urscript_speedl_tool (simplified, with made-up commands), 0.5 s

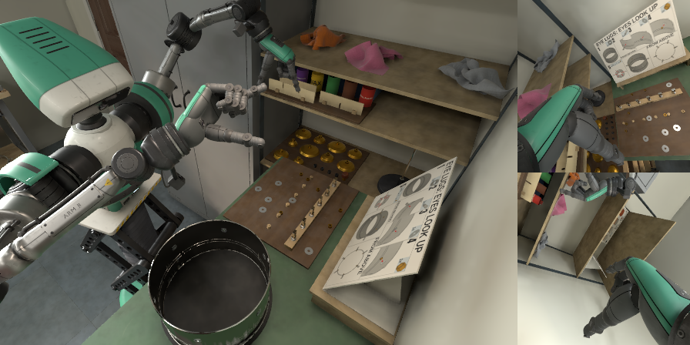R 1 255 426, 99 -11 -9, 4 -35 93, 72, tips 15 -12 123, 15 106 124, 6 44 75, -10 40 66, -22 39 60. L 61 381 799, 0 100 0, -95 0 32, 72, tips 15 12 123, 15 -106 124, 6 -44 75, -10 -40 66, -22 -39 60. Base. Camera 833, 0 68 73, 100 0 0

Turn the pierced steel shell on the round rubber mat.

right: speedl(in_tool([0.249, -0.375, -0.054, 1.12, 1.23, 0.37]), a=5)
right: rq_move(65)
right: set_thumb([0.000, 0.000, 0.000])
right: set_index([0.000, 0.000, 0.000])
right: set_middle([0.000, 0.000, 0.000])
right: set_ring([0.000, 0.000, 0.000])
right: set_little([0.000, 0.000, 0.000])
left: speedl(in_tool([0.000, 0.000, 0.000, 0.00, 0.00, 0.00]), a=5)
left: rq_move(65)
left: set_thumb([0.000, 0.000, 0.000])
left: set_index([0.000, 0.000, 0.000])
left: set_middle([0.000, 0.000, 0.000])
left: set_ring([0.000, 0.000, 0.000])
left: set_little([0.000, 0.000, 0.000])
set_base([0.000, 0.000, 0.000])
